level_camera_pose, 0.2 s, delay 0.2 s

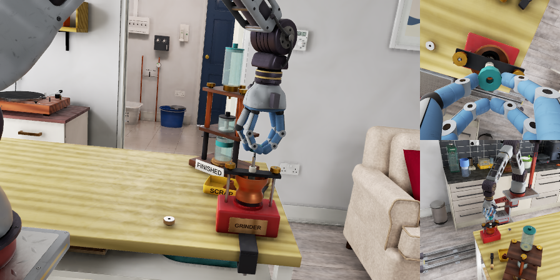R 138 239 852, 1 100 1, 95 -1 31, 24, tips 19 -20 147, 18 20 146, -18 6 142, -18 -7 142. Base. Camera 454, 3 26 96, 100 -10 0
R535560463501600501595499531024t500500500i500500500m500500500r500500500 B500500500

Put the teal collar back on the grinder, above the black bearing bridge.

R535562463501600501595499531010t500513495i500483494m500496498r500504498
